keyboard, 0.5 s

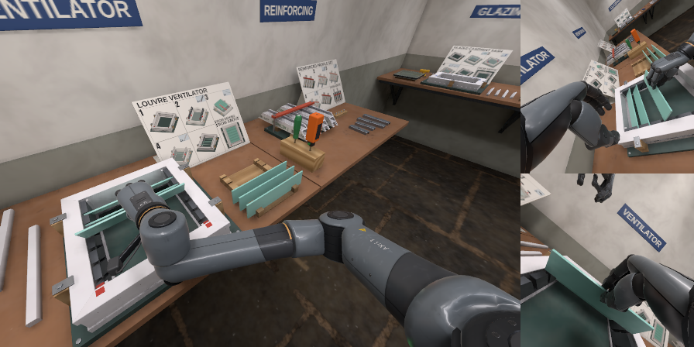R -315 383 334, -42 77 48, -55 -64 54, 0, tips 17 40 123, 24 56 125, 6 55 125, -13 42 57. L -543 202 284, 8 99 14, -52 16 -84, 42, tips 17 -17 123, 26 -76 124, 6 -76 125, -13 -40 67. Base. Camera 499, 0 63 77, 100 0 0

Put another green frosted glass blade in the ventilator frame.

R> a4 f22 w5 k4 l2 thumb 1 -1 1 ring 0 2 -1
